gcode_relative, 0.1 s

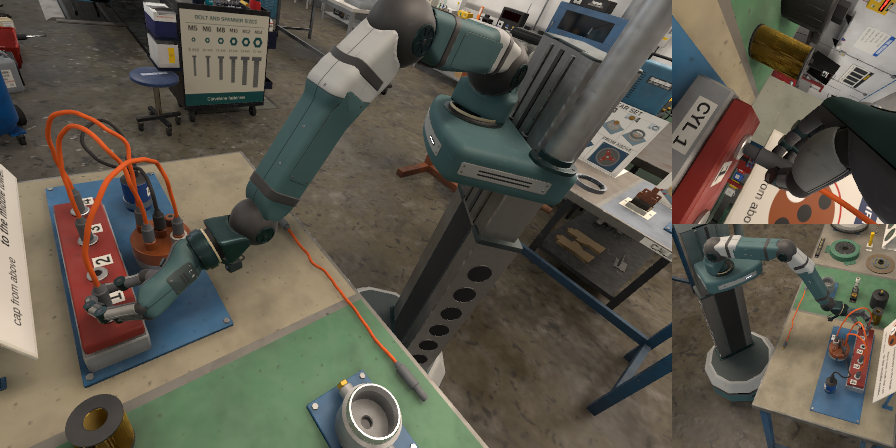R 628 514 940, 93 9 -36, -10 100 -1, 12, tips 13 32 124, 19 59 126, 3 59 125. Base. Camera 356 800 1403, -6 -77 -63, -97 -10 21

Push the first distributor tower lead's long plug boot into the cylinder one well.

G91 G1 X0.3 Y-0.7 Z-4.5 A0.0 B0.0 C0.0 S0.0
